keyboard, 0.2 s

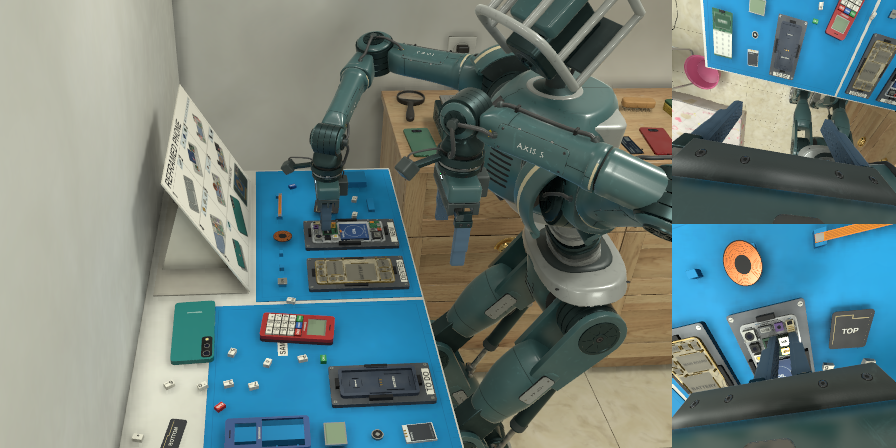R 6 1003 1446, 0 100 0, -8 0 100, 15. L 197 712 1001, 0 100 0, -8 0 100, 110. Base. Camera 1032, 2 57 82, 100 -3 0

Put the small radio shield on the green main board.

R> r2 z2
